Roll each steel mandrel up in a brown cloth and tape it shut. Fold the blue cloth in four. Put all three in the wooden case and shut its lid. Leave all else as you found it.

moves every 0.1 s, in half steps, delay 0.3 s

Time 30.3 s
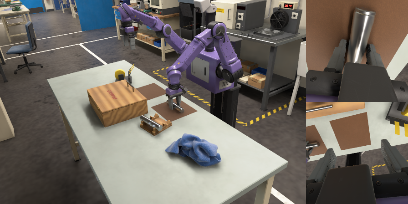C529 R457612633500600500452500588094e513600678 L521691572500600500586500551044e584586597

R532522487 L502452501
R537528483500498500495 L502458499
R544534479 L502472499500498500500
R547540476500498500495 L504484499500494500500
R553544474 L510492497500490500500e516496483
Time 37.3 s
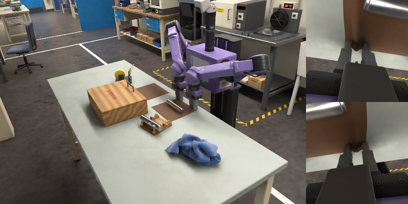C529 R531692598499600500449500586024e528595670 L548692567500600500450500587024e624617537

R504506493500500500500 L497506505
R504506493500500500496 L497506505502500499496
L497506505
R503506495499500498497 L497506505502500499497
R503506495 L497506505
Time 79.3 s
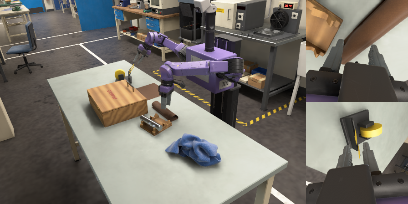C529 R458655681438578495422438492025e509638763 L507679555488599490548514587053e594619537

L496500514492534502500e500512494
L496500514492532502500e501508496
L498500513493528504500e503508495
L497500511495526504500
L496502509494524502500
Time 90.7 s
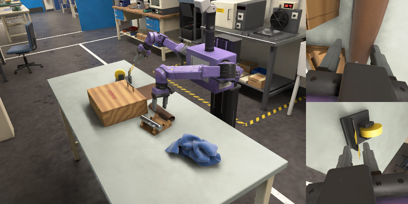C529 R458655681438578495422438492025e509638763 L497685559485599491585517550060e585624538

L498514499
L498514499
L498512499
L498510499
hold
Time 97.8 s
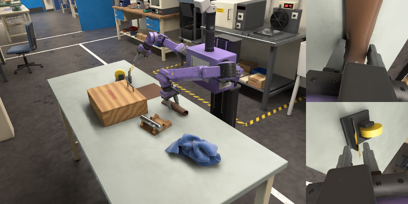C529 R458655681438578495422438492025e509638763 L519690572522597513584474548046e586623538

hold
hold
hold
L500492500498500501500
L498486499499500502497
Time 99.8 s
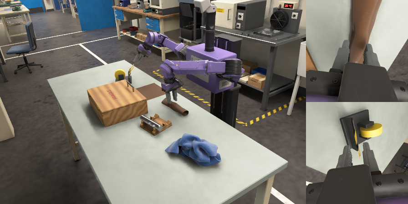C529 R458655682438578495422438492025e509638763 L518680570506600504586493551026e592620537

L512514507495500505494
L512516507497500505500
L512514507499500504496
L512512505
L510510505
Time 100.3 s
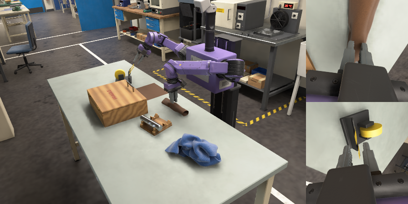C529 R458655682438578495422438492025e509638763 L520682572501600500586499551014e595620536

L507508504
L505506503500500500497
hold
L499504498499500498506
L497504497
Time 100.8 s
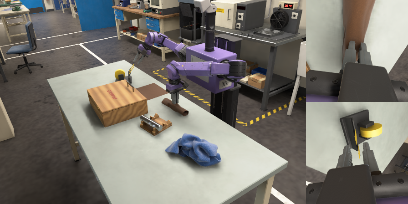C529 R458655682438578495422438492025e509638763 L522684573500600500586500551004e597621535

L495504497
L493504496500500500497
L493504496
L492504494500500500506
L490504495
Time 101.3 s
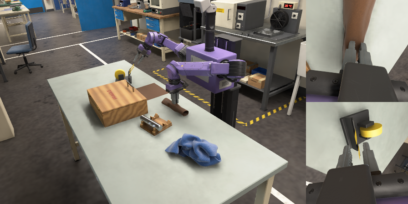C529 R458655682438578495422438492025e509638763 L521684572500600500586500551004e596621535

L490504493
L488504493
L487504491
L485504492
L485502492e489508499
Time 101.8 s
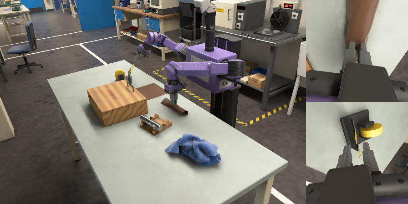C529 R458655682438578495422438492025e509638763 L519684571500600500586500551010e595621536

L485502490
L485502490
L483502490
L483502490
L483502490
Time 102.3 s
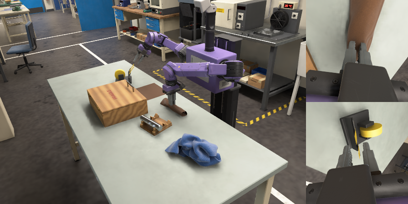C529 R458655682438578495422438492025e509638763 L516684569500600500586500551009e593622536

L485502490
L485502490
L485502490
L487502491
L488502493
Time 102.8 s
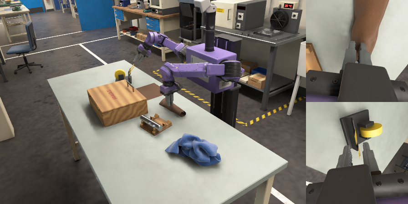C529 R458655682438578495422438492025e509638763 L513684567500600500586500551010e590622537

L490502493
L490502495
L492502494
L493500496
L495500497
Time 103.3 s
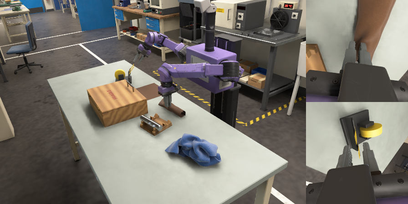C529 R458655681438578495422438492025e509638763 L510685566500600500586500551009e589622537

L495500497
L495500497
hold
hold
hold
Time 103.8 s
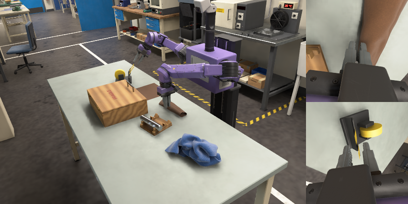C529 R458655682438578495422438492025e509638763 L509685565500600500586500551009e588622538

L502492501
L507486502
L510480505500502500500
L515480508
L522486512
L530494516e523502491
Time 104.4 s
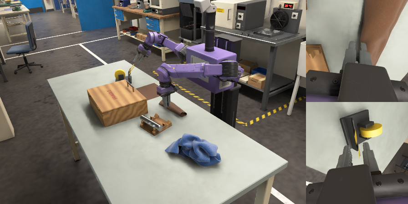C529 R458655681438578495422438492025e509638763 L509683565500600500586500551009e588621538

L540500522
L547502526
L552502531
L552504531
L545506527
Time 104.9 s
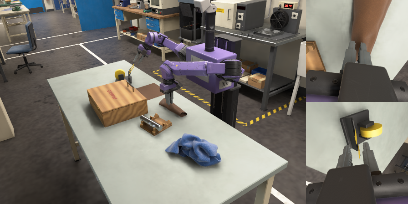C529 R458655681438578495422438492025e509638763 L515681568500600500586500550009e593621536

L535508521
L525512514
L517514510
L510520507
L508524506
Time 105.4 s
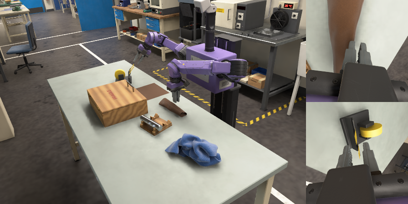C529 R458655682438578495422438492025e509638763 L525683574500600500586500550009e599620535

L505528505e499520490
L505528503e500518492
L504524501
L502518501
L500512500
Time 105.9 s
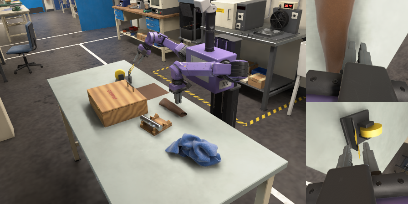C529 R458655682438578495422438492025e509638763 L527687576500600500586500550009e599623534

L498506499
L493502496
L490502493
L487502491
L485502492
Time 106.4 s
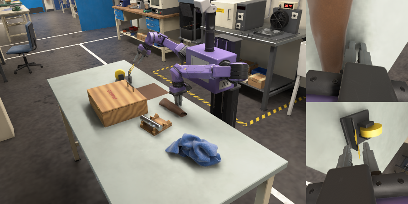C529 R458655682438578495422438492025e509638763 L527690575500600500586500550009e598624534

L485500492
L485500492
L488500493
L490500495
L493498496
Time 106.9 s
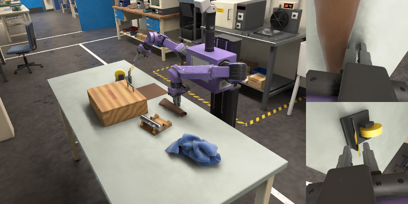C529 R458655681438578495422438492025e509638763 L524691574500600500586500550009e597624534

L495496495
L495492497
L498490499
L498490499
L499490498
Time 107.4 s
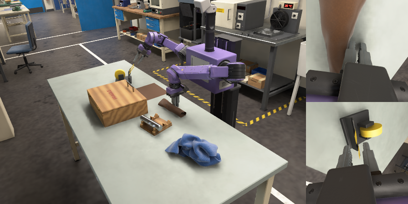C529 R458655682438578495422438492025e509638763 L522690573500600500586500550009e596624534

L498492499
L495492497
L495494497
L493494498
L493494496
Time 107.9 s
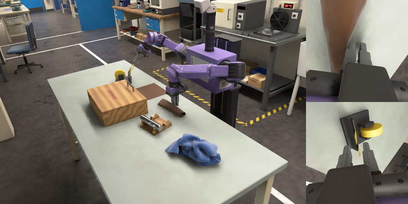C529 R458655681438578495422438492025e509638763 L522688572500600500586500550009e596623535

L493494496
L493494496
L493494496
L492494494
L492496494
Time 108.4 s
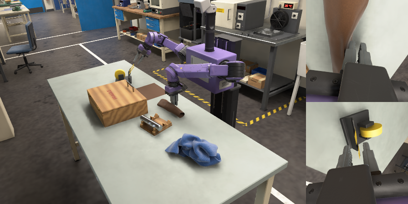C529 R458655682438578495422438492025e509638763 L520687572500600500586500550009e595622535

L492496494
L493496496
L492496494
L490496495
L490496495
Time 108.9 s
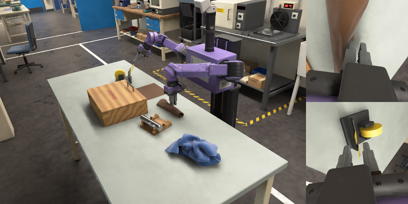C529 R458655682438578495422438492025e509638763 L518686570500600500586500550009e594622536

L491496496
L492498494
L490498495
L490498493
L490498495
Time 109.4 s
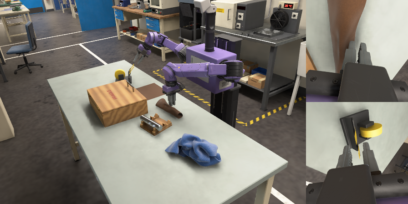C529 R458655682438578495422438492025e509638763 L517685569500600500586500550009e593622536

L490498495
L490498495e495508497
L490498495
L490500493
L490500493
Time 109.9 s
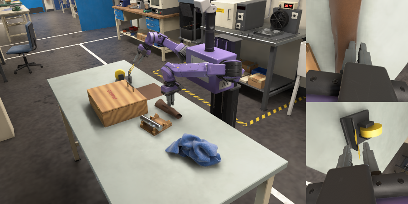C529 R458655682438578495422438492025e509638763 L514685568500600500586500550009e591622537

L490500493
L490500495
L490502495
L490502495
L490502495
